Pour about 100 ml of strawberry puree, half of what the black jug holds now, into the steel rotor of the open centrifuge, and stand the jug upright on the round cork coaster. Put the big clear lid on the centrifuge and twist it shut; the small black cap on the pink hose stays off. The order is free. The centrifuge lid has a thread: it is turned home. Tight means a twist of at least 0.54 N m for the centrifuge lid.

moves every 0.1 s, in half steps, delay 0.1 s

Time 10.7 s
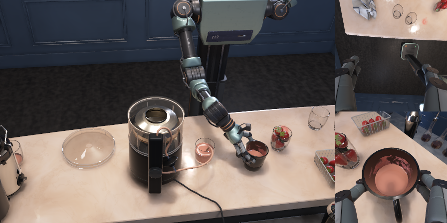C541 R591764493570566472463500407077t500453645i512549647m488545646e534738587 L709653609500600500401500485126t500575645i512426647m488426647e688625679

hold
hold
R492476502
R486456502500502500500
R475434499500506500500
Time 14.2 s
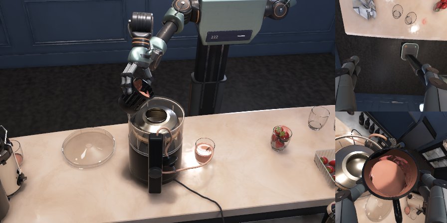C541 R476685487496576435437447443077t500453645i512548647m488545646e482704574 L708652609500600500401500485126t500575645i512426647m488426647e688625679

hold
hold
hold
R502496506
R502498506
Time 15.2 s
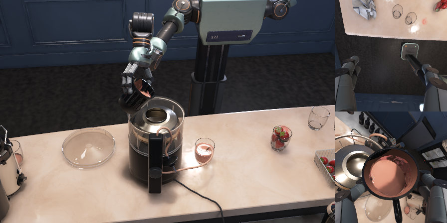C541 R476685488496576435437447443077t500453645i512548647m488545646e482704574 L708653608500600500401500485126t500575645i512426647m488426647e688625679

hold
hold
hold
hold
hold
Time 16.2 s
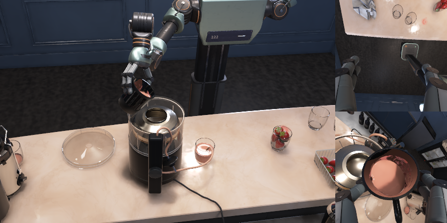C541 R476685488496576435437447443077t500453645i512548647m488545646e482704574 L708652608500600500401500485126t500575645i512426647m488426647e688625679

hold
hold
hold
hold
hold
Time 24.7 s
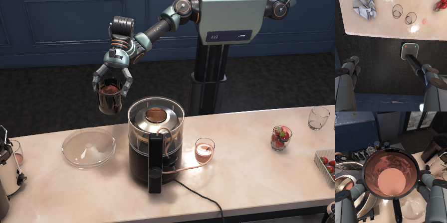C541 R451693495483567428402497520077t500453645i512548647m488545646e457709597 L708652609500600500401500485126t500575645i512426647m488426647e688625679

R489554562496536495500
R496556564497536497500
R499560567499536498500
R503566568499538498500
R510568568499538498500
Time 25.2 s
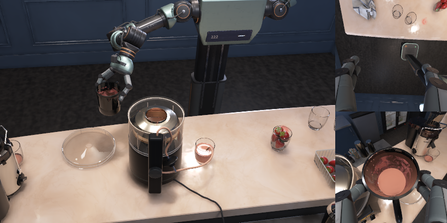C541 R449707510463566434413499549077t500453645i512548647m488545646e445704615 L708652609500600500401500485126t500575645i512426647m488426647e688625679

R517574572499536498500
R522574569500534500500
R530574566502532499500
R538576564501530498500
R545574560499526498500
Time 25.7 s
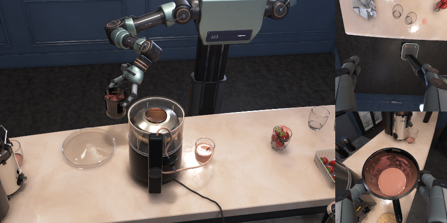C541 R455729529443566451434500576077t500453645i512548647m488545646e445712622 L708652609500600500401500485126t500575645i512426647m488426647e688625679

R551572554500522500500
R558570548500518500500
R562566540500514500500
R565562535500510500500
R562554528
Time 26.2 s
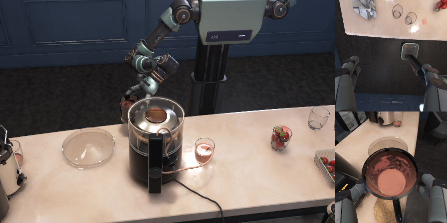C541 R469749542436566461448500585077t500453645i512548647m488545646e475749627 L708652609500600500401500485126t500575645i512426647m488426647e688625679

R554548520500500500500
R541538513500498500500
R528530509500496500500
R518524505
R511520503500498500500
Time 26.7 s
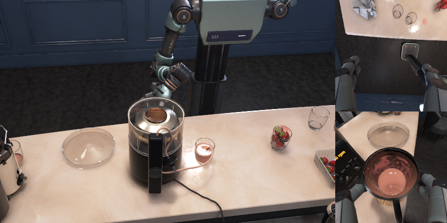C541 R481759545436566461448500585077t500453645i512548647m488545647e495760634 L709653609500600500401500485126t500575645i512426647m488426647e688625679

R505514503
R501508502
hold
hold
hold
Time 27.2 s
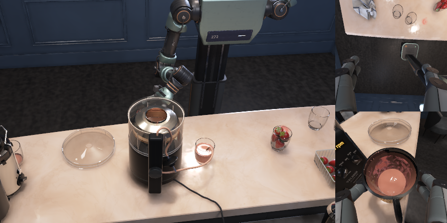C541 R482763546436566460447500585077t500453645i512548647m488545646e499761636 L709653609500600500401500485126t500575645i512426647m488426647e688625679

hold
hold
R499498502
hold
hold
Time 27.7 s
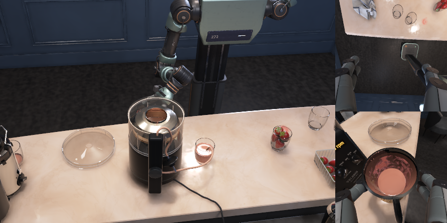C541 R483763545437566460447500585077t500453645i512548647m488545647e499761636 L709653609500600500401500485126t500575645i512426647m488426647e688625679

hold
Rt500536492i500471496m500470495
Rt500518499i500486500m500485499
Rt500499500i500500501m500500501
Rt500498500i500502500m500502500
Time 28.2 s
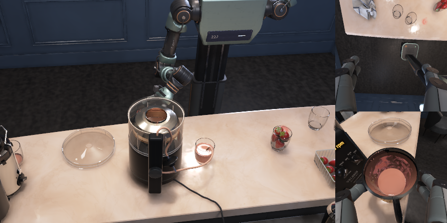C541 R482763545437566460447500585078t500452645i512549647m488545647e499761636 L709653609500600500401500485126t500575645i512426647m488426647e688625679

Rt500497500i500503500m500503500
R498500501t500497500i500503500m500503500
Rt500492500i500508500m500510500
Rt500485500i500516500m500517500
Ri500512500
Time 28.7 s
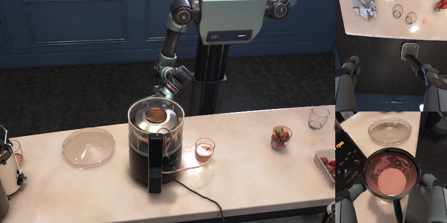C541 R482763545436566460447500585092t500445645i512556647m488553647e499761636 L709653609500600500401500485126t500575645i512426647m488426647e688625679

hold
Ri500501499
hold
hold
hold
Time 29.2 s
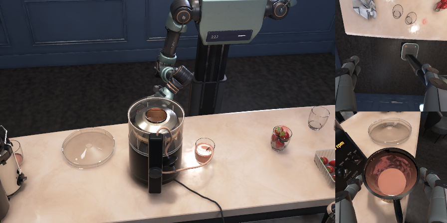C541 R482763545436566460447500585113t500434645i512565647m488565647e499761636 L709653609500600500401500485126t500575645i512426647m488426647e688625679

hold
hold
hold
R506486505
R516464506499498502500
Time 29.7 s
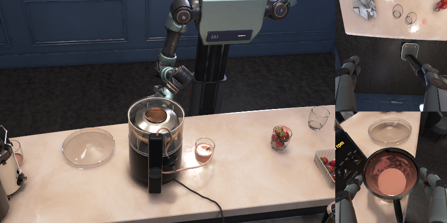C541 R482763545436566460447500585114t500434645i512565646m488565647e499761636 L709653609500600500401500485126t500575645i512426647m488426647e688625679

R526440509
R530420516499498504500
R506408513498498513500
R468408499500494527500
R436414479501490537500
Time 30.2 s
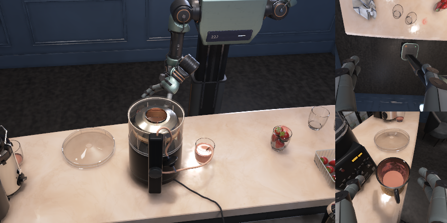C541 R488746548434563458445498584114t500434645i512565646m488565647e512762630 L709653609500600500401500485126t500575645i512426647m488426647e688625679

R420432461506484540500
R416448448512480540500
R417454439518478539500
R423468435523478535500
R422480433529478529500
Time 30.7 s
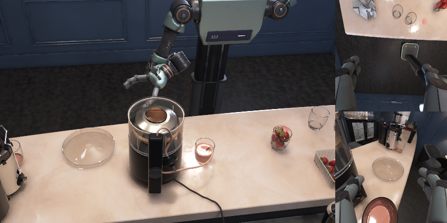C541 R466727534422539451438467571114t500434645i512565646m488565647e479750619 L708652609500600500401500485126t500575645i512426647m488426647e688625679

R419494436535478521500
R412508440539478512500
R406522448542480500500
R400536458543484490500
R403546468540486480500
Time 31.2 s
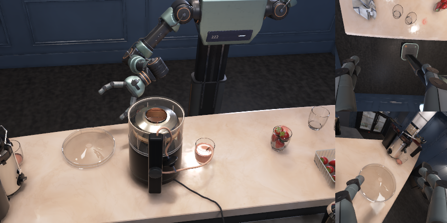C541 R445728519426545450434440545114t500434645i512565646m488565647e460733616 L709653609500600500401500485126t500575645i512426647m488426647e688625679

R408552477536486473500
R420554484529486464500
R431554491521490458500
R440552495512492455500
R449548496505492453500
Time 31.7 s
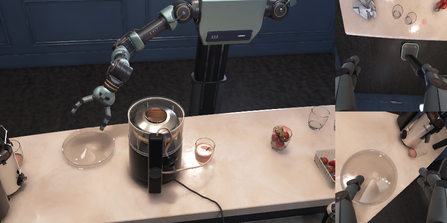C541 R421744512451578461413455518114t500434645i512565646m488565647e451716613 L708652609500600500401500485126t500575645i512426647m488426647e688625679

R453544497496494451500
R458540498488498453500
R458540500484502459500
R460544499482506468500
R471546502486506479500
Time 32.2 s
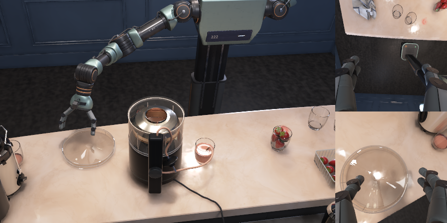C541 R410756511485588455402492517114t500434645i512565646m488565647e450712610 L708652609500600500401500485126t500575645i512426647m488426647e688625679

R487546504493502490500
R497534503
R501514502
hold
hold
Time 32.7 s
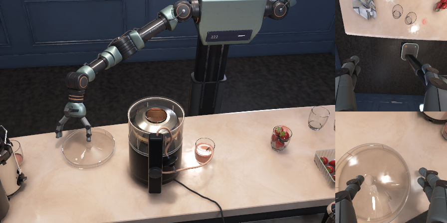C541 R406766510493586449402503519114t500434645i512565646m488565647e452714608 L708652608500600500401500485126t500575645i512426647m488426647e688625679

hold
hold
hold
R503496503
hold
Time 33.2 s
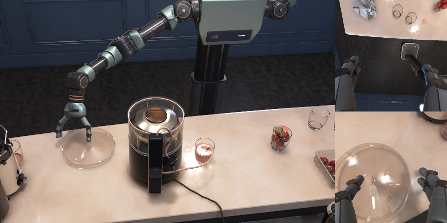C541 R406765511493586450402503519114t500434645i512565646m488565647e452714608 L708652609500600500401500485126t500575645i512426647m488426647e688625679

hold
Rt500501500i500499500
R501500502t500505500i500495500m500496500
R501506502
R501510502m500496500
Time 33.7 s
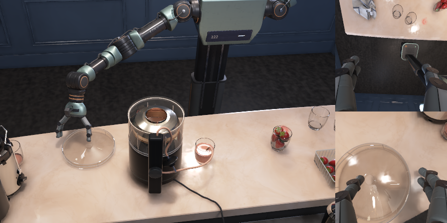C541 R406766511493586450402503519109t500437645i512562646m488563647e452714608 L708652609500600500401500485126t500575645i512426647m488426647e688625679

R501508504498502501500t500505501i500495501m500497501
R501508504t500498500i500499500m500500499
R501508504t500504501i500494501m500495500
R501508504t500499500i500501500m500500499
R501508502m500501500
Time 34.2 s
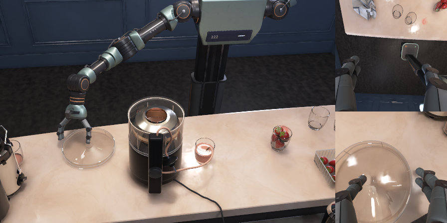C541 R406769511492586449402503520101t500440646i512557647m488558647e452715609 L708652609500600500401500485126t500575645i512426647m488426647e688625679

R502510501
R502508501
R501510504
R501508504
R501508504
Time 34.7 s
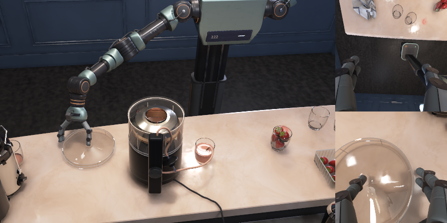C541 R406772511492586449402503520103t500439646i512559647m488560647e453717608 L708652609500600500401500485126t500575645i512426647m488426647e688625679

R501508502
R501506502
hold
R501498504
hold
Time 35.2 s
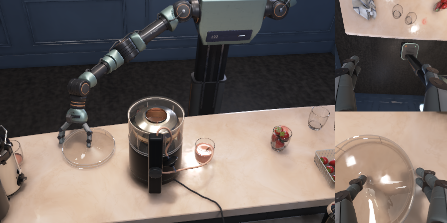C541 R406774511492586449402503520103t500439646i512559647m488560647e454717608 L708652609500600500401500485126t500575645i512426647m488426647e688625679

Rt500503500i500498500m500498500
Rt500505500i500496500m500495500
hold
Ri500496500m500495500
Rt500502500i500496500m500495500
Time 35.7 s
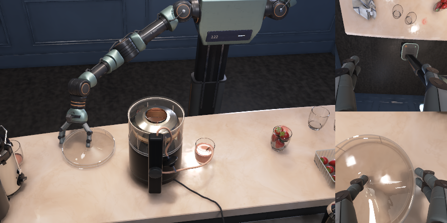C541 R406774511492586449402503520096t500443646i512556647m488556647e454717608 L708652609500600500401500485126t500575645i512426647m488426647e688625679

Rt500497500i500496500m500495500
Ri500496500m500501500
Ri500496500m500501500
Ri500496500m500501500
Ri500500499
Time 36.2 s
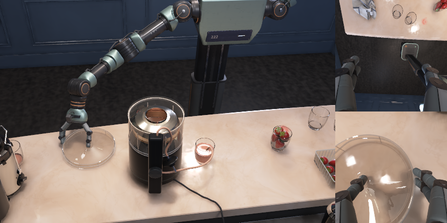C541 R406774511492586449402503520095t500441646i512551647m488555647e454717608 L708652609500600500401500485126t500575645i512426647m488426647e688625679

Rt500512500i500493500m500492500
Rt500526500i500484500m500482501
Rt500536496i500475498m500474499
Ri500474498m500474499
Rt500535495i500472497m500472498
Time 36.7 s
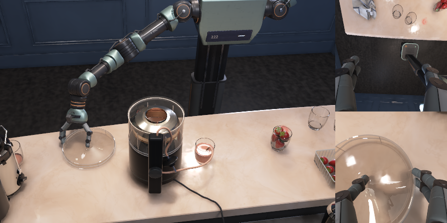C541 R407774511492586449402503520089t500445646i512550646m488553647e454717608 L708652609500600500401500485126t500575645i512426647m488426647e688625679

Rt500534496
hold
R501496502
R501482502
R500462500
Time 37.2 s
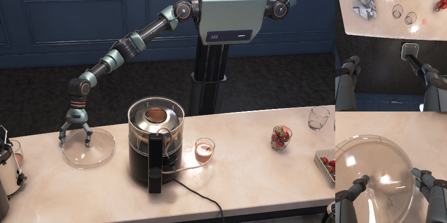C541 R406774511492586449402502520088t500445646i512550646m488552647e454717608 L708652609500600500401500485126t500575645i512426647m488426647e688625679

R500436500498500499500
R504416499
R507402496497498497500
R509394489494496495500
R512390484493496496500
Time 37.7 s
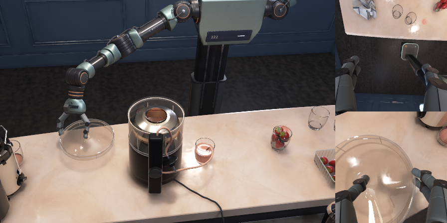C541 R407757509493585448402504519088t500445646i512550646m488552647e450711609 L708652609500600500401500485126t500575645i512426647m488426647e688625679

R512390484492496494500
R513386488492494494500
R513386494492492494500
R516388497492492494500
R521390500492490494500
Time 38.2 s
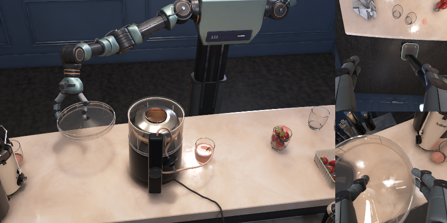C541 R410728505499582442401509514088t500445646i512550646m488552647e450702604 L708652608500600500401500485126t500575645i512426647m488426647e688625679

R533392499494484495500
R548402494496480495500
R568414484499476496500
R582432474501474498500
R592450467502474501500
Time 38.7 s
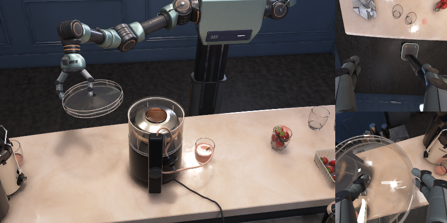C541 R420702503512579440401513498088t500445646i512550646m488552647e454693595 L708652609500600500401500485126t500575645i512426647m488426647e688625679

R599464462503472503500
R601472462502474506500
R600478464502476506500
R601484466502476506500
R601488466502476506500
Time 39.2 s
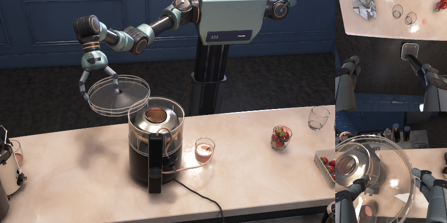C541 R446693492522581446404509474088t500445646i512549646m488552647e467689581 L708652608500600500401500485126t500575645i512426647m488426647e688625679

R603494468502476506500
R600500471500478506500
R589512476499482504500
R568522484499486504500
R540528494
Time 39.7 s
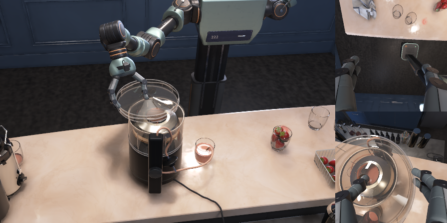C541 R473693483528583452411504455088t500445646i512549646m488552647e480690572 L709653608500600500401500485126t500575645i512426647m488426647e688625679

R517528501500496500500
R502518506
hold
hold
hold
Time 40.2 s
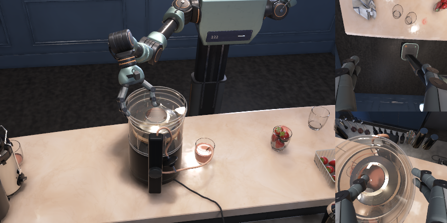C541 R478699482528584453413502452088t500445646i512549646m488552647e482695572 L708652609500600500401500485126t500575645i512426647m488426647e688625679

R504498499
R505502496500498500500
R502504499
R501506502
R499508504
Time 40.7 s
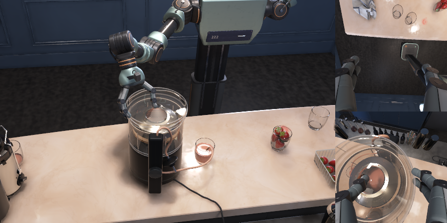C541 R479700481528584453413502451088t500445646i512549646m488552647e483695572 L709653608500600500401500485126t500575645i512426647m488426647e688625679

R499506504
R501500502
R502498501
R504498499
hold
